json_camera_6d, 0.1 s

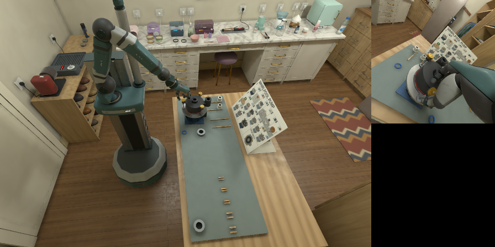R -12 -165 1220, 1 63 78, 100 0 -1, 27, tips 15 18 124, 15 75 126, 7 44 74. Base. Camera 1921, 0 -63 -78
{"arm": {"position": [-0.012, -0.165, 1.220], "rotation": [0.000, -0.778, 0.629, 1.000, -0.004, -0.005], "gripper": 0.027, "thumb": [0.015, 0.018, 0.124], "index": [0.015, 0.075, 0.126], "middle": [0.007, 0.044, 0.074]}, "base": [0.000, 0.000, 0.000]}

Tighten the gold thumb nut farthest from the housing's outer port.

{"arm": {"position": [-0.012, -0.165, 1.220], "rotation": [0.002, -0.776, 0.631, 1.000, -0.003, -0.006], "gripper": 0.026, "thumb": [0.016, 0.018, 0.124], "index": [0.016, 0.075, 0.126], "middle": [0.007, 0.044, 0.074]}, "base": [0.000, 0.000, 0.000]}
